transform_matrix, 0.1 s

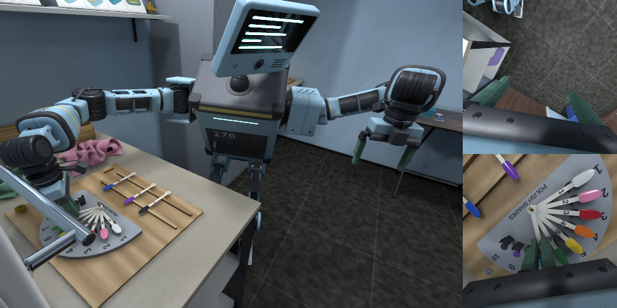R 600 -379 52, -14 16 -98, 77 64 0, 7. L 392 436 231, 0 0 -100, 0 100 0, 110. Base. Camera 1006 107 548, -86 -12 -50, -17 98 7
right matrix: -0.626 0.768 -0.138 0.600 0.751 0.641 0.159 -0.379 0.210 -0.004 -0.978 0.052; gripper: 0.007
left matrix: -1.000 0.000 0.000 0.392 0.000 1.000 0.000 0.436 0.000 0.000 -1.000 0.231; gripper: 0.110
base: 0.000 0.000 0.000

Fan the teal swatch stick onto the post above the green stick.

right matrix: -0.626 0.768 -0.137 0.600 0.751 0.641 0.159 -0.379 0.210 -0.004 -0.978 0.052; gripper: 0.000
left matrix: -1.000 -0.001 -0.001 0.391 -0.001 1.000 0.000 0.436 0.001 0.000 -1.000 0.231
